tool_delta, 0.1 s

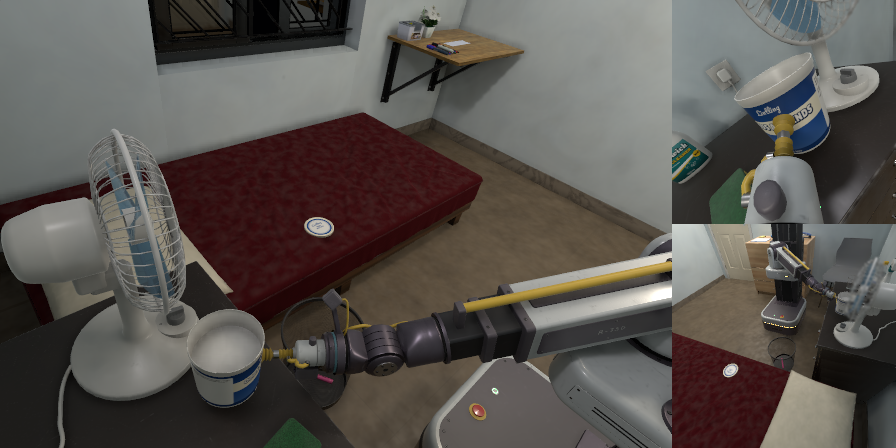R -40 554 359, -99 -2 -15, -15 24 96, 0. Camera 975, 8 62 78, 99 -14 0

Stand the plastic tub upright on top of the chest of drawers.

R496501500500500500500
